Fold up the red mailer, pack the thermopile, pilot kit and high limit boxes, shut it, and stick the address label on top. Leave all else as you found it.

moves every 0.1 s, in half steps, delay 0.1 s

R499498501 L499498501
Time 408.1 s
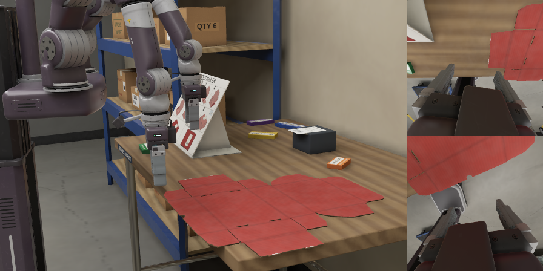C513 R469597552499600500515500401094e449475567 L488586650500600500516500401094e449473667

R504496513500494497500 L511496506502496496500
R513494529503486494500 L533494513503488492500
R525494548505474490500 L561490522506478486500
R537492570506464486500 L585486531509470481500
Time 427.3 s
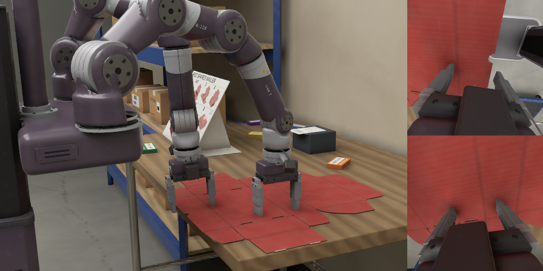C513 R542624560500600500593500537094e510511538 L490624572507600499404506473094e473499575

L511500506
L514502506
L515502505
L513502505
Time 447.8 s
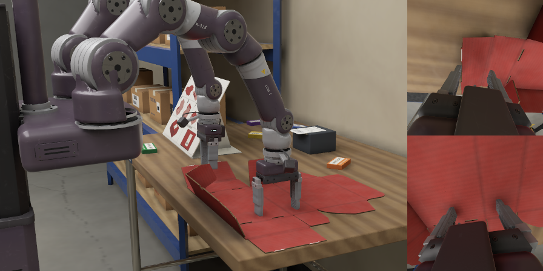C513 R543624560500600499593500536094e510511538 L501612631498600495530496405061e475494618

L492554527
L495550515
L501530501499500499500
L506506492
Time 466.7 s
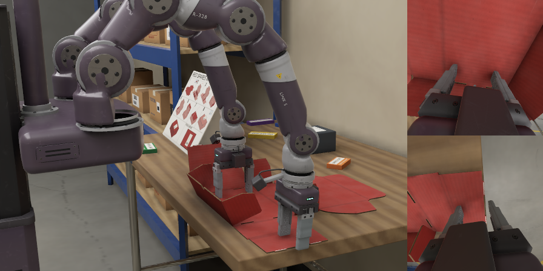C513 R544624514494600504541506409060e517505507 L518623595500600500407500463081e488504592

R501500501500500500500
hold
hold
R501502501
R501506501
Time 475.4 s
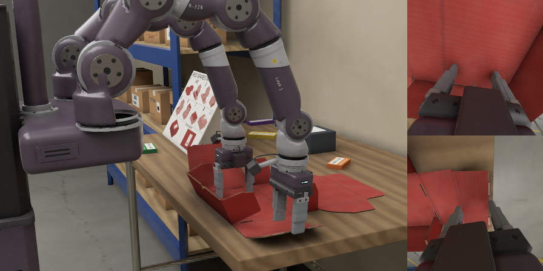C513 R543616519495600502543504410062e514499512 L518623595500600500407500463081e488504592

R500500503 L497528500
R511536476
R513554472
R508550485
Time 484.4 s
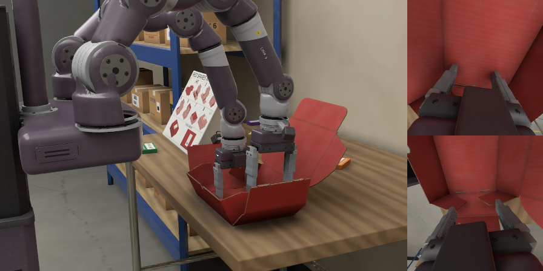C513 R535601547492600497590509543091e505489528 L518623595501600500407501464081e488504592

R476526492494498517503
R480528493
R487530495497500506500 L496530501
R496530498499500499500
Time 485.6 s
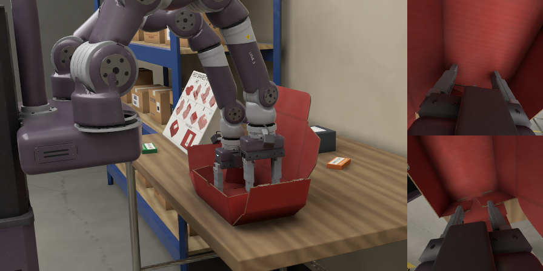C513 R532605548502600501597498524056e503489530 L518623595501600500407501464081e488505592

R503530500500510503500
R503524500500508503495
hold
hold
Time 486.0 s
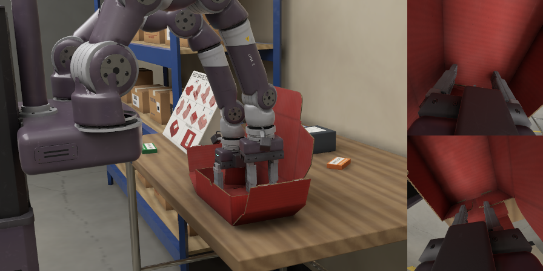C513 R532607548503600501598497519040e502490530 L518623595501600500407501464081e488505592

hold
L501492501
L499476501
R503520500 L501442501
L497412503500496500492
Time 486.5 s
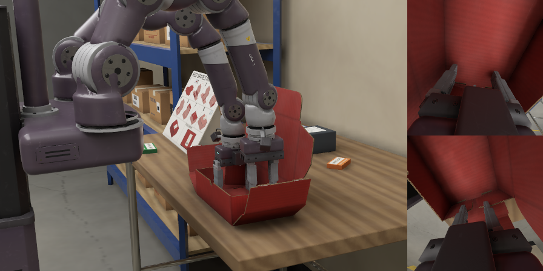C513 R532607548503600501598497519039e502489530 L518621595500600500407500463081e487502592

L492398512500486500500
L482402525500472500485
L466416540500456503500
L454430550498442504487
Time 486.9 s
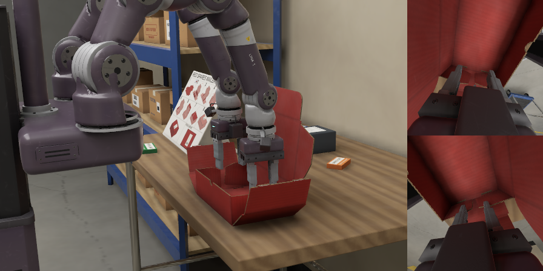C513 R532607548503600501598497518039e502490530 L515601598502600500411502454058e479485593

L451440556498436504500
L451448556497434503492
L455460555494434503500
L462478551489436502496
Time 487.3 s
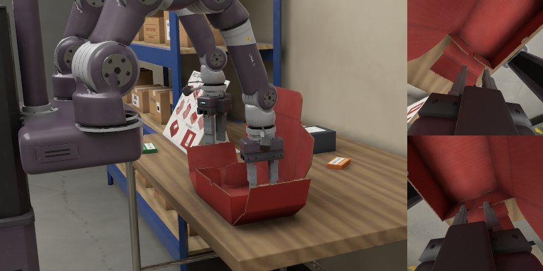C513 R532607548503600501598497518039e502490530 L503586610501600498445499416037e465471601

L468492548483436502500
L474502546479438501497
L475508544477438499500
L478510544477440499496
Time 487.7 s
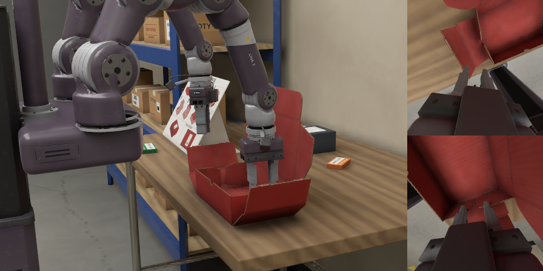C513 R532607548503600501598497518039e502490530 L496585620505599485489486402030e460471612

L478516547476440498500
L478530547472446496496
L481556544468464494500
L486580540465480491500
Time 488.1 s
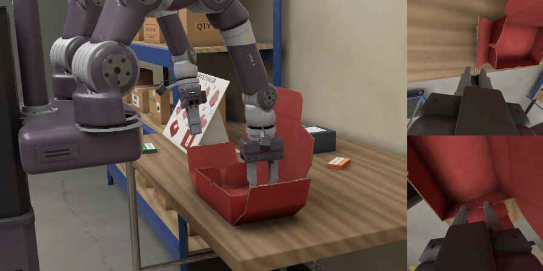C513 R532607548503600501598497518039e502490530 L491588629515595472525469408022e457475622

L492594527465492489500
L497596511469498487500
L503582492476500489500
L508562479482500492500
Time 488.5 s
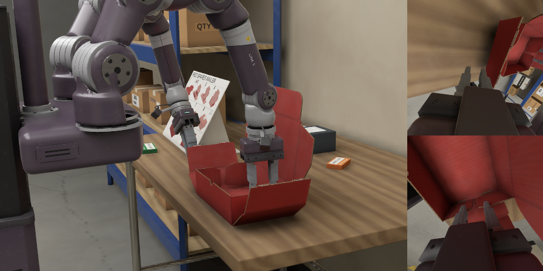C513 R532607549503600501598497518039e502490530 L488607636525583450529444422022e457497640

L508534482
L505512490499500499500
hold
hold
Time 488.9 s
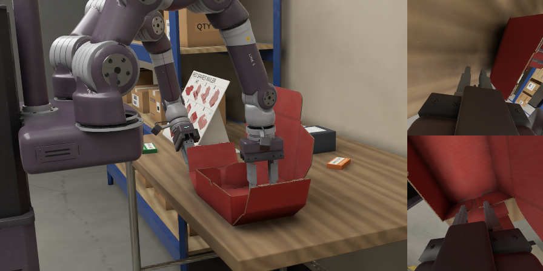C513 R532607549503600501598497518039e502490530 L489615633529577443527437428022e457508643

L515494475493500498523
L528488447487500495538
L530486438489500497500
L525488439490500498500
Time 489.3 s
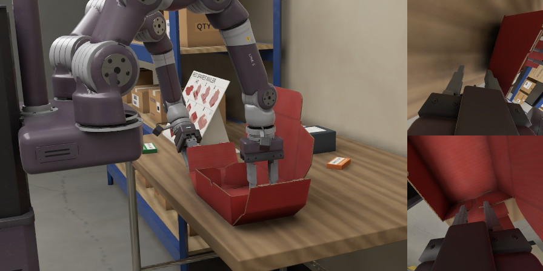C513 R532607549503600501598497518039e502490530 L492614628530574440526433431061e459508641

L522490444
L519492450
L517484457
L516474461
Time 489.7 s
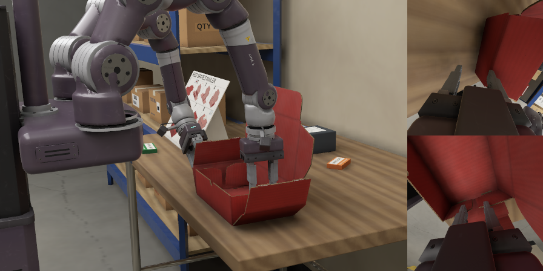C513 R532607549503600501598497518039e502490530 L496611617531571437526430434061e463506636

L517468463
L514472462
L516480464
L516486464
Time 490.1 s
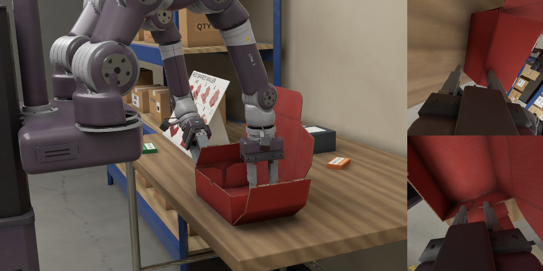C513 R532607549503600501598497518039e502490530 L499605608531571437526430433060e466499629

L516494461504500502500
L516504464511502503495
L514510471519504509500
L509514481525504518496
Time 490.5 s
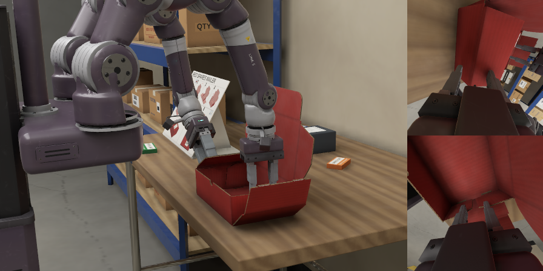C513 R532607549503600501598497518039e502490530 L502604600529575441526434429055e469495621

L506518489533506530500
L504520496539508540491
L503524503539508546500
L504526504536508545490
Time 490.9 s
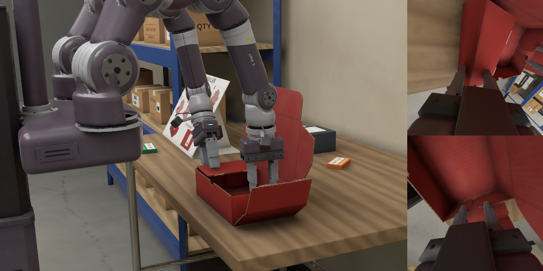C513 R533607549503600501598497518039e502490530 L503607598506592461535461415042e479491610

L498528507529508547500
L494528508523508546491
L491528511519510542500
L488530508514510536494
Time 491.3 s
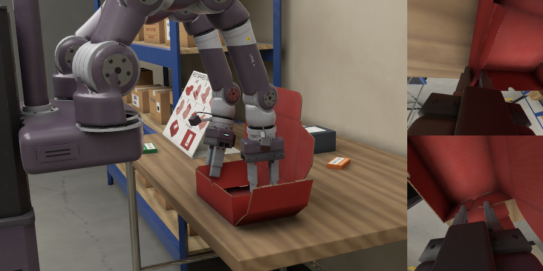C513 R533607549503600501598497518039e502490530 L502612600473594479538491408024e489499603

L487528509507506529500
L486530508501502521500
L490522507498500513500
hold
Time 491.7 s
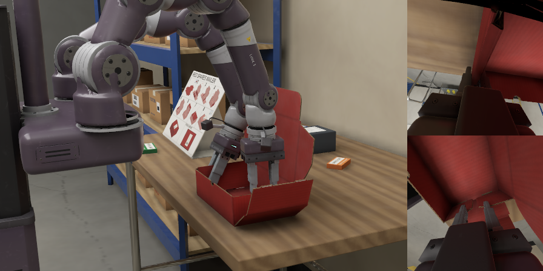C513 R533607549503600501598497519039e502490530 L501616601455588483535500406019e492508602

hold
hold
hold
hold
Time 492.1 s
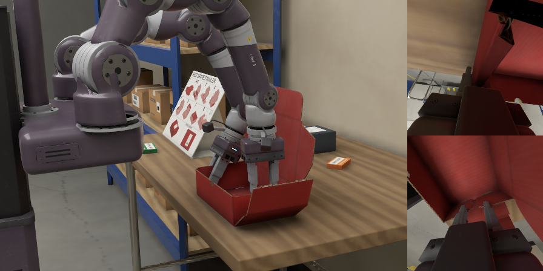C513 R533607549503600501598497518039e502490530 L500617601455588483535500406019e492508603

R500506500 L497502506501500501493
R500490497
R499464493500508503500
R497500500500500500500 L499498499500500500500
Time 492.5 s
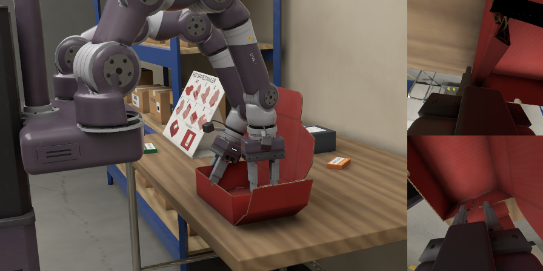C513 R533607549502600501598498518040e502489530 L500617601455587483535500406019e492508603

hold
hold
hold
hold
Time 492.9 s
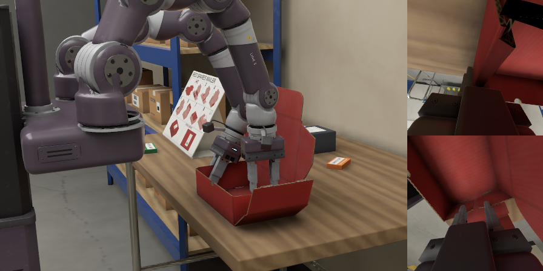C513 R533606549502600501598498519041e502489530 L501617601455587482536500407015e492508603

R499488499500500500483 L496500501
R497472497500502500485 L493500501
R498452491500510500500 L493498501
R494440484501520501507
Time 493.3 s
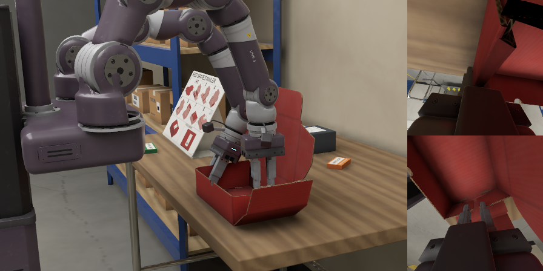C513 R533604549502600501598498518026e501487529 L500617601455587482536500407015e492508603

R489436470500536503500
R484440455500552503504
R485446448501560504500
R488454449504562507500
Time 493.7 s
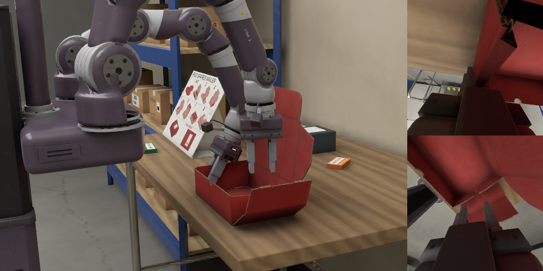C513 R531591542502600501600498493037e495476523 L500617601455587483535500407015e492508603

R494472449508562512500
R499488449512560513495
R505498449515560513500
R506504451516558512497
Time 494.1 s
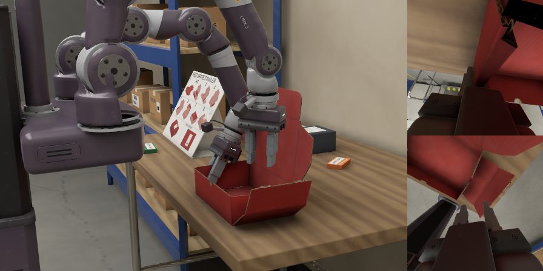C513 R529584532496600508586507449032e493471513 L500617601455587483535500407014e492508603

R508506452516558512500
R509508451516556512496
R511520450521552514500
R511536447525548515497
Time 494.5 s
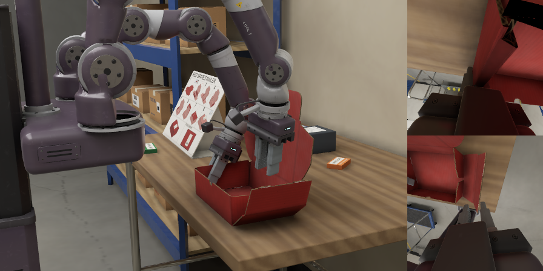C513 R531586521493597523556523420025e497472503 L500617601455587483535500406014e492508603

R512558451529532514500
R510578461531514513500
R505588476531504513500
R500590492529500511500
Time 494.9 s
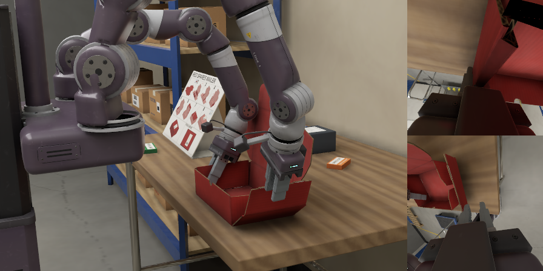C513 R534597511490589545531545417022e507486490 L500617601455587483535500406014e492508603

R494576508524500505500
R489556521517500504500
R491530517
hold
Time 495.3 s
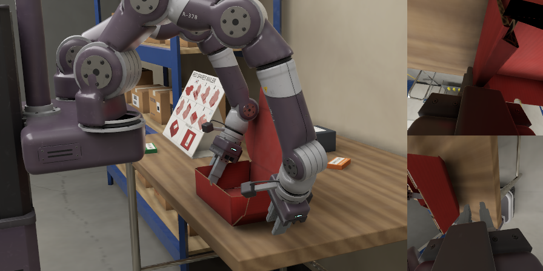C513 R534614512484578561527563427022e515506483 L500617601455587483535500406014e492507603

hold
R496498501
hold
hold
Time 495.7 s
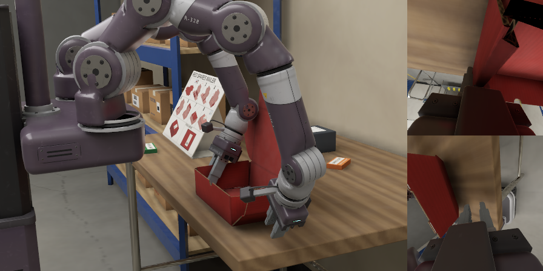C513 R534615513484578561527563427022e515507484 L500617601455587483535500406014e492508603

L496498501
R496496501 L493498501
hold
hold
R497498500 L497498500
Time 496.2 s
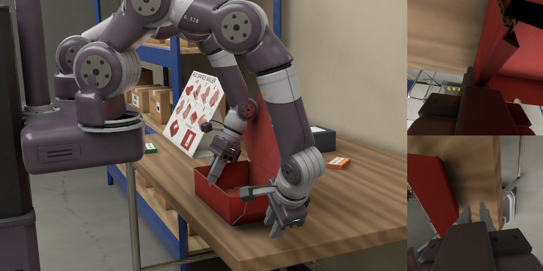C513 R533615513484578561527563427022e515507484 L499617601455587483535500406014e492507603

hold
R495498507503500500523 L497498500500502500500
R489494529510500502500
R481490553515498505526
R478488561514500503500
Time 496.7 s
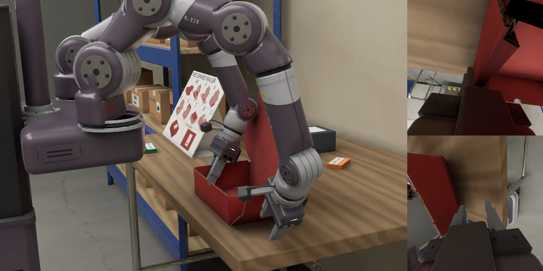C513 R531614519483574565526568431060e516508486 L499617601454587483535500406014e492507603

R478488558510500502500
R478488553506500503500
R480486546
R483478540
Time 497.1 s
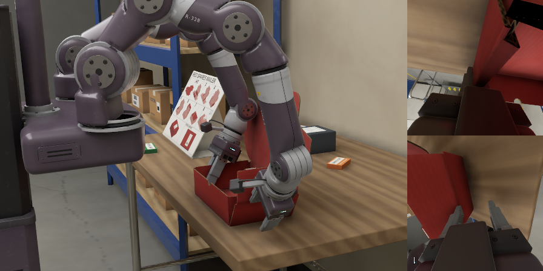C513 R527612530481570569525571434060e515506492 L499617601454587483535500406014e492507603

R483468537
R484464536
R484470533
R486478535
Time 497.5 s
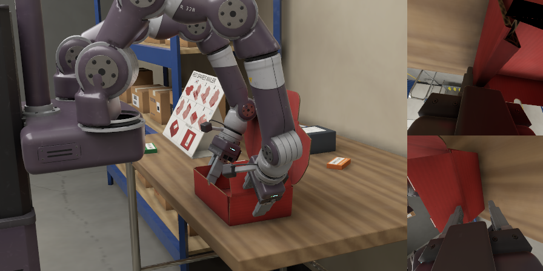C513 R524605538482570569525571434060e512500498 L499617601454587483535500406014e492507603

R484484536500500500500
R483494537494500497500
R483500535487500495495
R487506528479498495500
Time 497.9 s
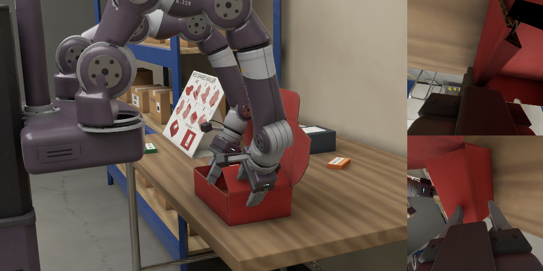C513 R521604545483574565526567431054e508496505 L499617601454587483535500406014e492507603

R492512518469494496496
R495518510455492501500
R496520504445494505491
R499522499443494509500
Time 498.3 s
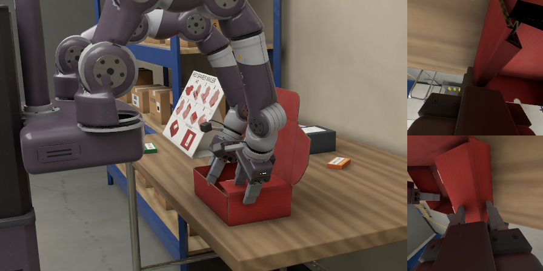C513 R520607547480588543530547417043e507492513 L499617601454587483535500406014e492507603

R500526497446494512490
R499528493448492518500
R496530493454490521490
R493528487461490520500
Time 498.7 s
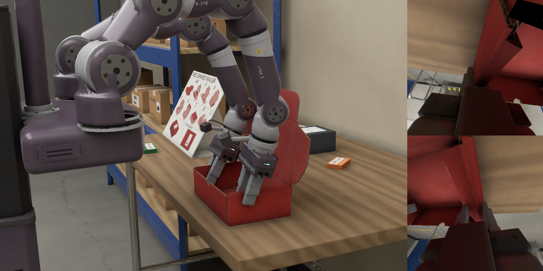C513 R521611546470595505531515406024e512493528 L499617602454587483534500406014e492507603

R492530488468490518493
R492530486479494519494
R492530488488498516500 L500496500503500500504
R495522486488500508500 L500498506508500503500
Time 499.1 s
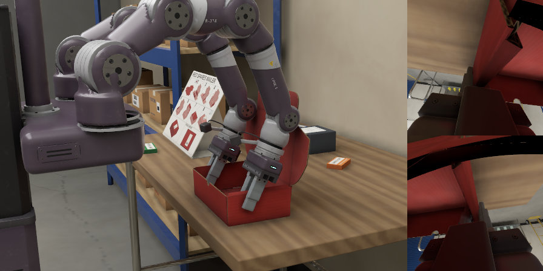C513 R521615544457589485535501406018e515503535 L499617601455587483535500406015e492507603

R497514481486498499500 L500500511513500505500
R499506484489498497500 L498500510511500503500
hold
L497500506
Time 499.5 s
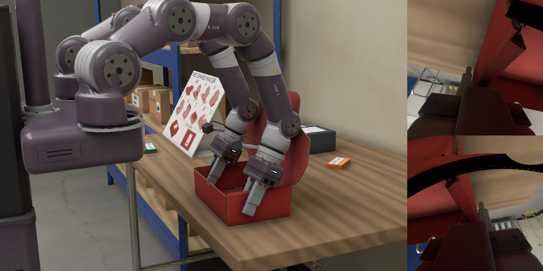C513 R521617542457588479535494407019e516507537 L499617602452587489535507406019e492508601

hold
hold
hold
hold
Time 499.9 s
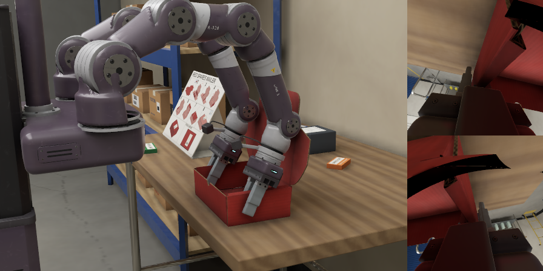C513 R521617542457588478535494407018e516507537 L499617603452587489534507406019e492508601

hold
R499510493 L497508506
R499526490 L497524506
R499532490 L497532506
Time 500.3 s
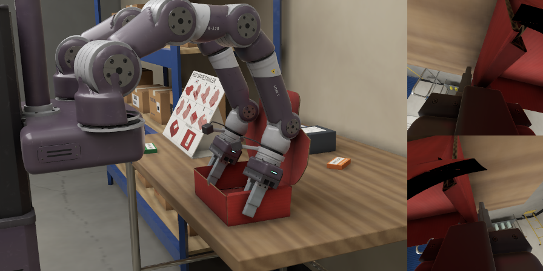C513 R521618542457588478535494407019e516508537 L499618603453587489534507406019e492508601

R499524490 L497526506
L494520505
R496518490 L493520504
R495520488 L490520504
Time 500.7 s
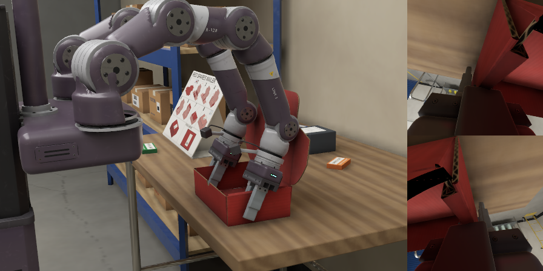C513 R521620542460589479535494407019e516509537 L500620603456590491534507406019e492509601

R495522488 L490520504
L490520504
R495520488
R493520487 L489520502
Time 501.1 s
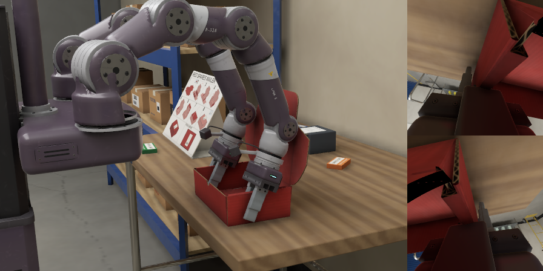C513 R521621542462590479535494407018e516509537 L500620603458590491534507406019e492509601

L489520502
hold
hold
R489502494499502517511 L490500495488498514511
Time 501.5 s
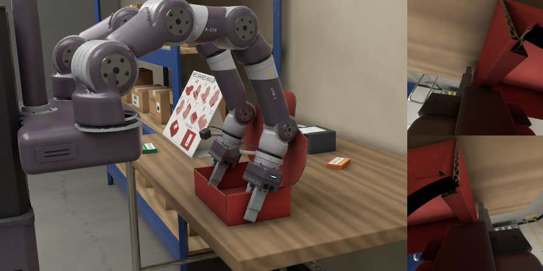C513 R522621542462590480536494407019e516509537 L500621603458590491534507406019e492509601

R486484499506502519521 L492482488483498511521
R487480498508502506500 L493478490490498501500
R492484497507502490500 L495482494500498489500
R493488495 L493488498503498489500
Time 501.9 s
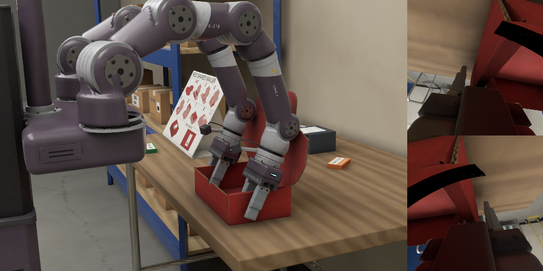C513 R520618543462591485535500406040e515504535 L500617602461591486535501406040e491504602

hold
R499500499500500500500
R500502500
hold
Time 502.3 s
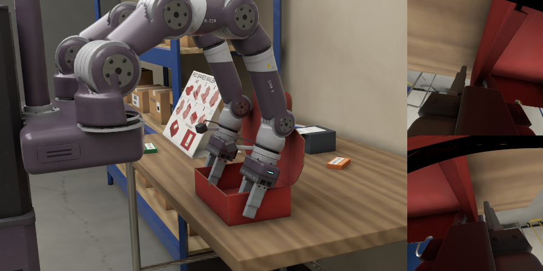C513 R520618542463592486535500406040e515503535 L499617602462592486536501407040e490503602

hold
hold
R497500497 L497500497
hold
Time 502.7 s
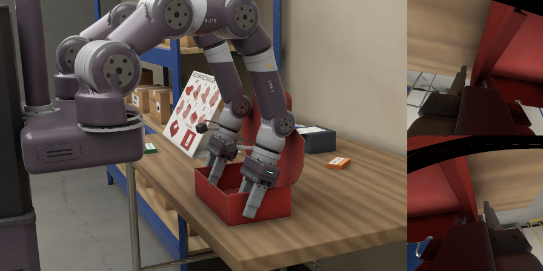C513 R520618542463592486535500406040e515503535 L499617602462591486536501407040e490503602

hold
hold
R499494499 L499494499
R499482499e503486500 L499480499e501484499
R499468499e503472500 L499466499e503470500
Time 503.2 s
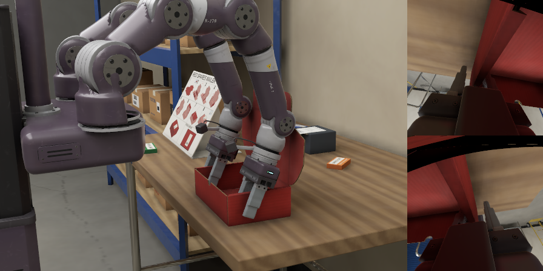C513 R520617542463592486535500406040e515503535 L499617601462591486536501407040e490503602

R499462501e503466500 L499462499e503466500
R497466500e501472501 L497468500e501472501
R499480499 L499480501
hold
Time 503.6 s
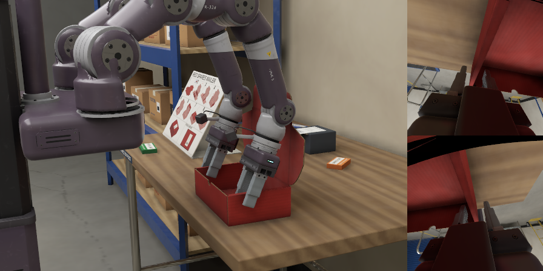C513 R520610542463592486535500406040e515495535 L499609601462591486536501407040e490495602

hold
L499498499
hold
R497498500
R497482500 L496482498
